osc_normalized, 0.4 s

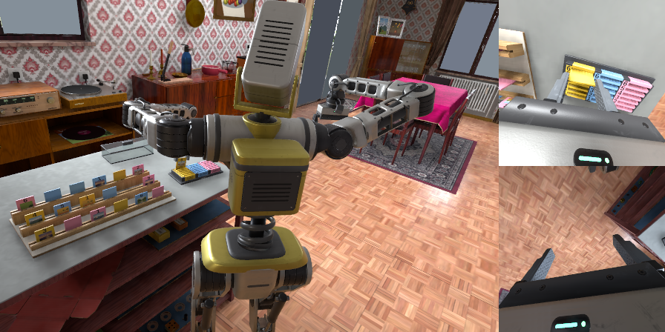R 350 -356 270, 0 0 -100, 0 100 0, 110. L 533 204 77, -6 10 -99, 51 -85 -12, 47. Base. Camera -728 207 684, 87 -21 -44, -19 -98 10

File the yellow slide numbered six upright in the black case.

[0.000, 0.000, 0.000, 0.000, 0.000, 0.000, -1.00, 0.002, -0.009, -0.055, 0.000, 0.000, 0.000, 0.23, 0.000, 0.000, 0.000]
